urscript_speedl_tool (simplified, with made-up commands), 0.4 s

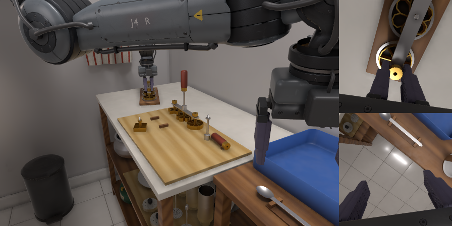R 180 180 267, 9 99 13, 96 -5 -27, 94. L -122 340 1180, 0 100 0, 97 0 25, 23. Base. Camera 417, -1 38 92, 100 3 0

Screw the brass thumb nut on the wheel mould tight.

right: speedl(in_tool([0.000, 0.000, 0.000, 0.00, 0.00, 0.00]), a=5)
right: rq_move(0)
left: speedl(in_tool([0.001, 0.001, 0.000, 0.00, 0.00, 2.09]), a=5)
left: rq_move(255)
set_base([0.000, 0.000, 0.000])
